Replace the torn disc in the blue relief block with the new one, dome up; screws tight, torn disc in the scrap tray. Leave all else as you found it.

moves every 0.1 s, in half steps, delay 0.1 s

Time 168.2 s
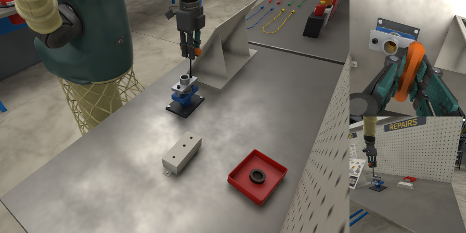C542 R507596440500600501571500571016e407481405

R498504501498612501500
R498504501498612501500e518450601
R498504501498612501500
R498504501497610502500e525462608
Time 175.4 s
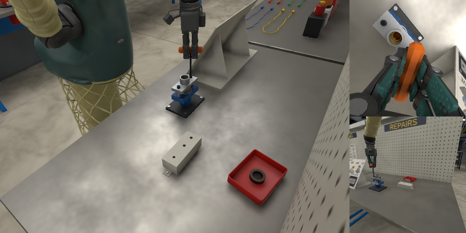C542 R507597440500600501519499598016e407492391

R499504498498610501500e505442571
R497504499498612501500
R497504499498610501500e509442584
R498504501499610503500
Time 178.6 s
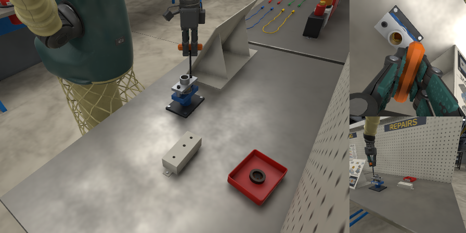C542 R506594440499600501501499600016e405489394

R500502500500386500500e505558449
R501500502500386500500e509558451
R501500502500390500500
R501500502500390500500e508552464
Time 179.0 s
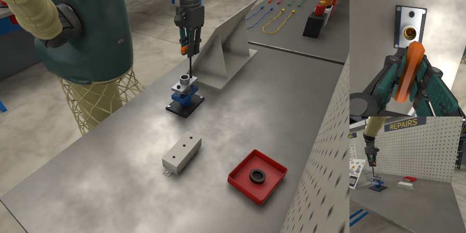C542 R507594440499600501425499566016e407501383

R499500503500392500500
R501500502500390500500e508550468
R501500502500390500500
R501502502500390500500e510548475
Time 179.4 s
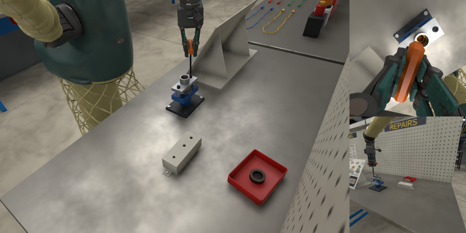C542 R507594441499600501400499490016e408512376

R499500503500390500500
R498500501500392500500e509544477
R499498503500392500500
R501500502500394500500e511540483
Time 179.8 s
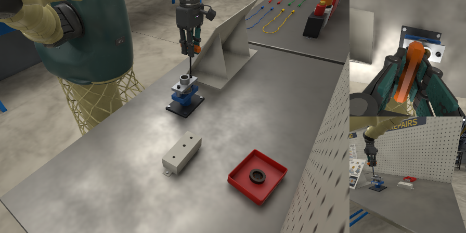C542 R507594441499600501440500420016e410522371

R499500503500406500500
R500500500500422500500e507530488
R500502500500442500500
R500504500500460500500
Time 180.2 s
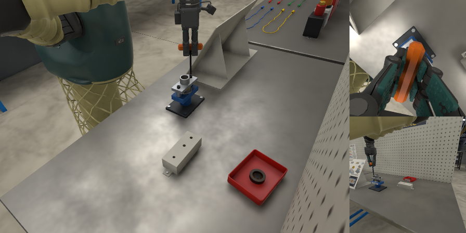C542 R507594441499600501501501400016e411529368

R498506501500478500500
R498506501
R501508502
R501512502498500501500
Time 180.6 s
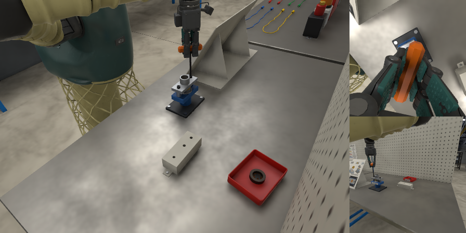C542 R506596441499600501515501401016e412531367

R501512502
hold
R500504500502500499500
hold
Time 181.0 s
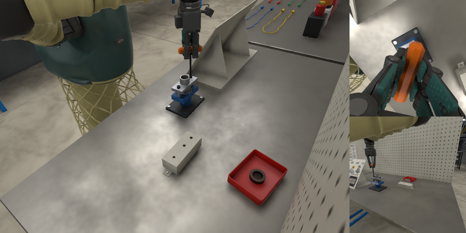C542 R507597441499600500515500401016e413531367

hold
R501504502500522500500e500502500
R500504500500554500500
R500506500500580500500e495478508
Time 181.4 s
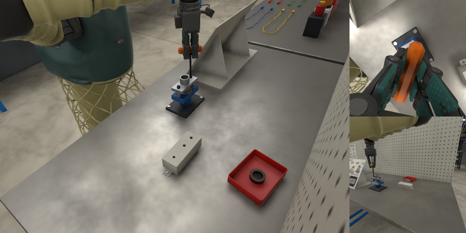C542 R506597441499600500503500400016e412531367

R498506501500598500500
R501506502501606502500e495466515
R501506502501608502500
R501506502501608502500e498466518
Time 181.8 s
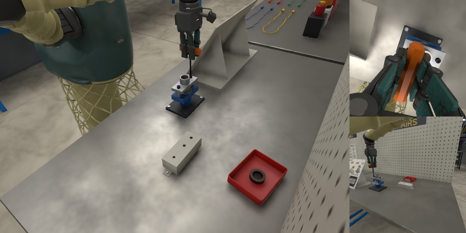C542 R507597441499600501436500423016e411525369

R501506502501608502500
R501506502501608502500e497462521
R501506502501610502500
R501506502501608502500e495458525
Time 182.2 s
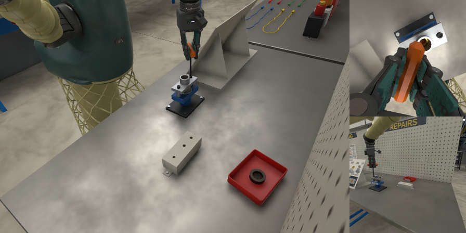C542 R507597441499600501400499493016e409516374

R501506502500608500500e496460527
R501506502500608500500
R501506502500612500500e496452534
R501506502500614500500
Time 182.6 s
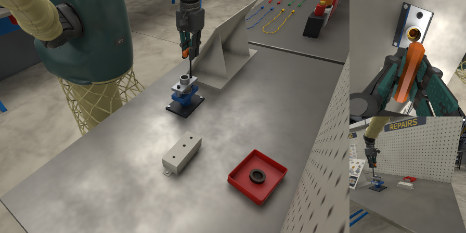C542 R507597440499600501426499567016e408506380

R502506499500614500500e497446543
R502506499500614500500
R500506500500612500500e500444555
R500506500498614501500e499442560
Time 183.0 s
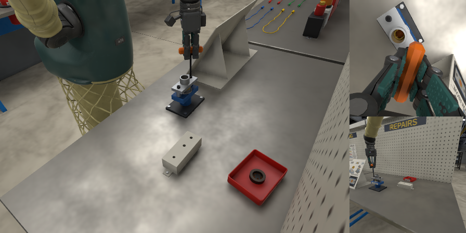C542 R507597440499600501501499600016e407495389

R499506498498614501500
R499504498498614501500e506440575
R497504499498614501500
R498504501498614501500e512442588
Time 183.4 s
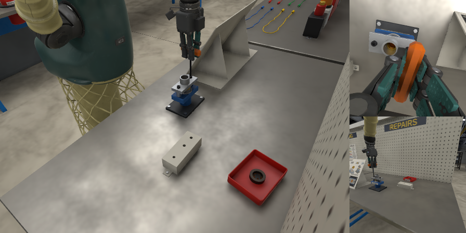C542 R507597440500600501576499565016e407483403

R498504501498614501500
R498504501499614503500e519448600
R498504501499614503500e521456603
R498504501497612502500e524460606
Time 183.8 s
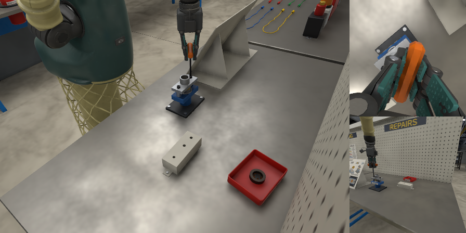C542 R507597440500600501599500487016e409471422

R499504503497614502500
R499504503497614502500e530470616
R499504503498614504500
R498504501499604503500
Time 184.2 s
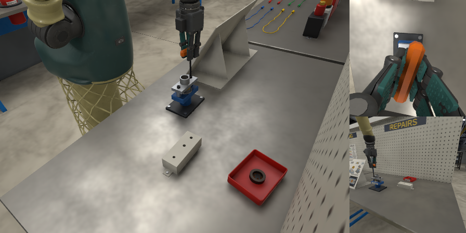C542 R507597440500600501556501417016e413463444

R498504501498580501500
R499502503497548502500e523496573
R499498503498508501500e514498543
R501492502498476501500e498498504
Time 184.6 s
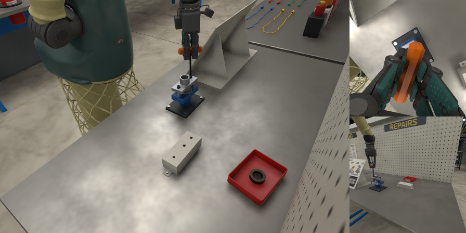C542 R507597440500600501510501401016e417461462

R500486500500456500500
R499486498501438502500e472504428
R499492498501414502500e470512398
R500496500502394499500e471518385
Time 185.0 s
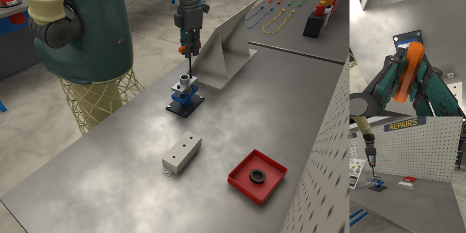C542 R506595440499600500548501412016e414461456

R500498500502386499500e474526383
R498500501500384500500
R500500500500382500500e482544388
R502500499500384500500
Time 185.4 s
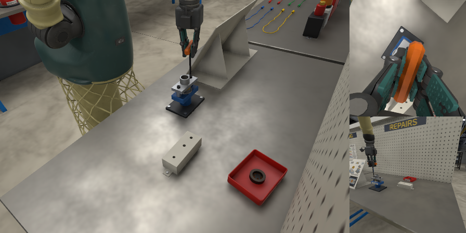C542 R506595440499600500598501479016e409466432

R501500497501384502500e489554395
R500500500501384502500
R501500502502384499500e493560409
R501500502502382499500e497564414
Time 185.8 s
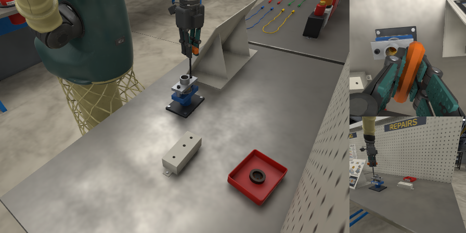C542 R507595440499600501578501562016e406477410

R500500500500384500500e500564423
R501502502500384500500
R501502502500386500500e504560440
R501500502500388500500
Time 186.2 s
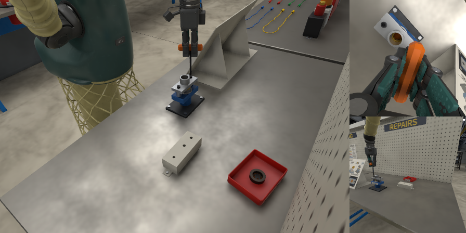C542 R507595440499600501502499600016e406490393

R500500500500390500500e504556452
R501500502500392500500
R501500502500406500500e506530477
R501500502500424500500
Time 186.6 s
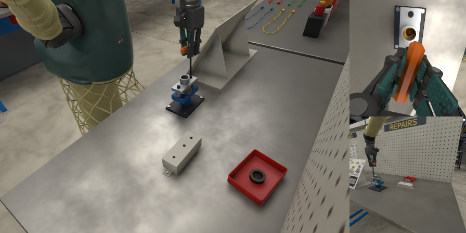C542 R507595440499600501429499570016e407502383

R499502503500448500500
R499504503500466500500
R500506500500482500500
R500508500
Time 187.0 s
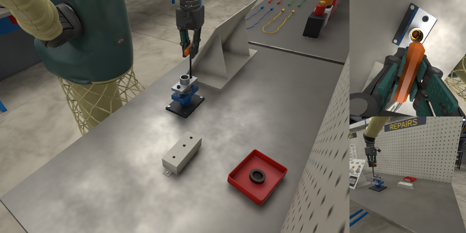C542 R507596440499600501408499540016e408506380

R501510502
R501512502
R501510502
Re501510494
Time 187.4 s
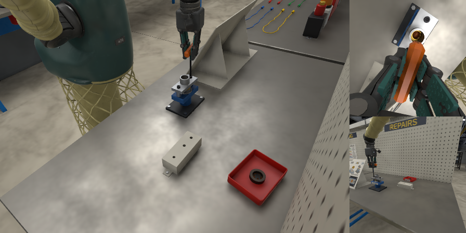C542 R507597440499600500408499539016e408506380

hold
R500504500
R500504500500506500500
R501504502500532500500
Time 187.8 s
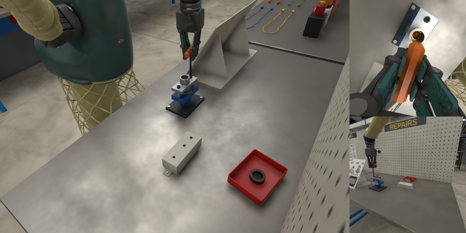C542 R507597440499600500408499540016e408507379

R501506502500560500500
R501506502500582500500e499466527
R503506501500596500500
R503506501502602499500e498456537
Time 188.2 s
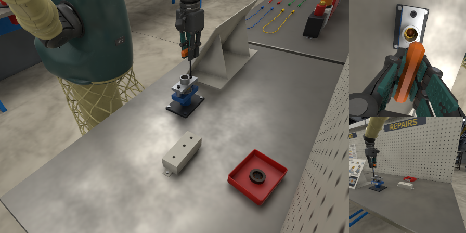C542 R507597440499600500437499577016e408502383

R502506499501602497500
R502506499499602498500e497452547
R502506499500602500500
R502506499500602500500e503448560
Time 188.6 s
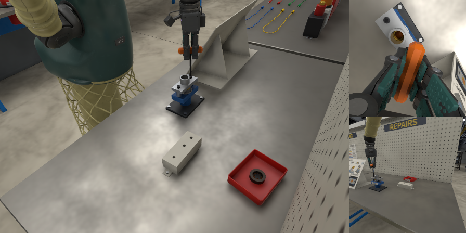C542 R507598440499600501506499600016e407492392

R501506497498602501500
R499506498498602501500e507446569
R499504498498598501500
R499504498498586501500e510458567
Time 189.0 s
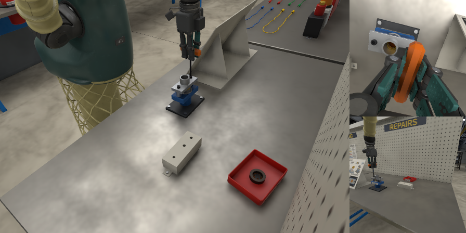C542 R507597440500600501571499571016e407481405

R499504498498578501500
R499504498498570501500e511468557
R499504498498562501500
R499504498498554501500
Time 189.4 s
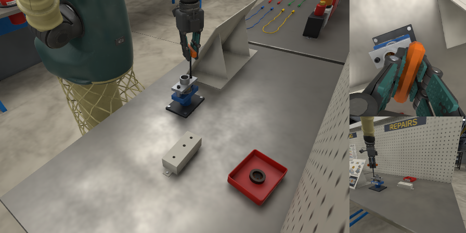C542 R507597440500600500597500525016e408473418

R497504499498546501500
R497504499498530501500
R499504498
hold
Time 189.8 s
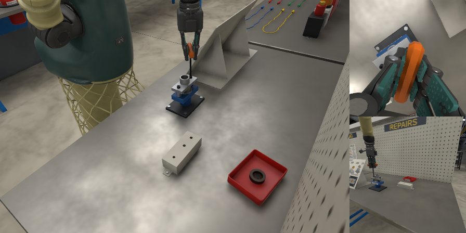C542 R507597440500600499600500504017e409469426

hold
R499504498503526501500e502496511
R497504499503538501500
R497504499503532501500
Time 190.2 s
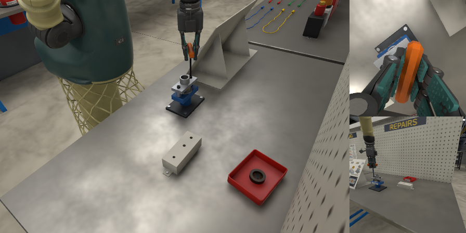C542 R507597440499600500600501498020e410469426

hold
R497504499500516500500
hold
R497504499500510500500
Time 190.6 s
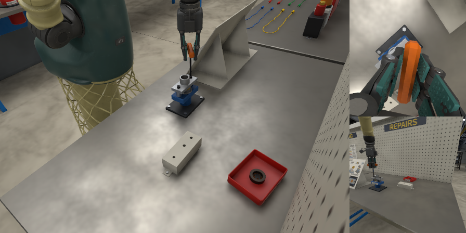C542 R507597440499600500600501493023e410468428

R497502499500480500500e495512474
R497500499500450500500
R497500499500462500500
hold
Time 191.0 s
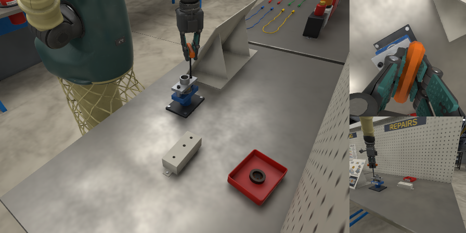C542 R506598440500600500599500517016e409471422

hold
R501500502501502502500
hold
hold
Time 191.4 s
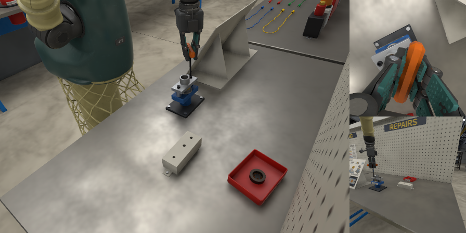C542 R506598440499600500598501518016e409471421

R501488502
R498476501500496500500
R495460496500476500500e474504474
R491456489500452500500e465518449
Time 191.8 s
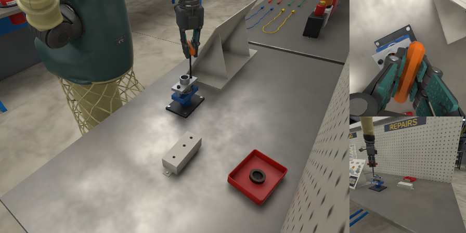C542 R506594440499600500598501521016e407471421

R486472478501422502500e464536423
R483492473501396502500e468554406
R481500471500384500500e470564403
R480500473500384500500e472566409
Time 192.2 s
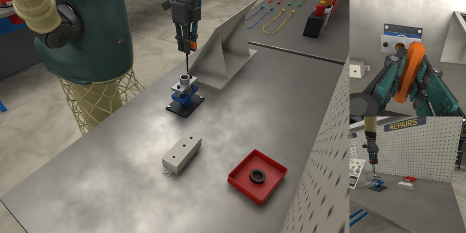C542 R503589435499600501565500576016e400478405

R479500475500388500500e476566418
R482500476500390500500e477564427
R484500475500392500500e478562436
R482500476500394500500e477560443
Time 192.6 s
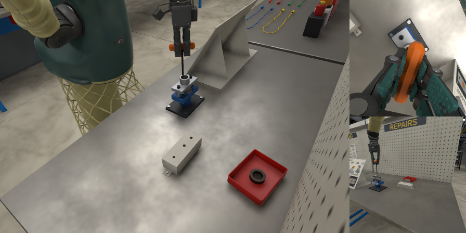C542 R499589430499600501486499599016e394493387

R482504476500398500500e480556451
R484508479498404501500e484552458
R489516486498434501500
R497528495500474500500
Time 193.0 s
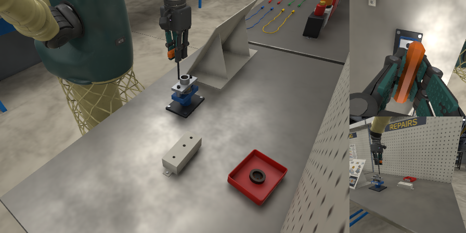C542 R495590425499600501423499564016e389505376

R501528502
R501520502
R500510500
R498502501500500500500
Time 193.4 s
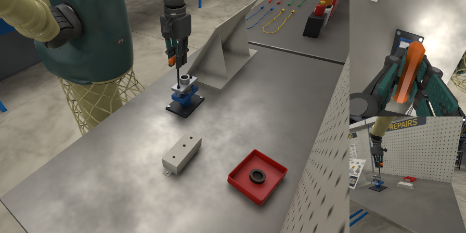C542 R495596424499600501420499560016e390508374

hold
hold
R501502502
R501506502
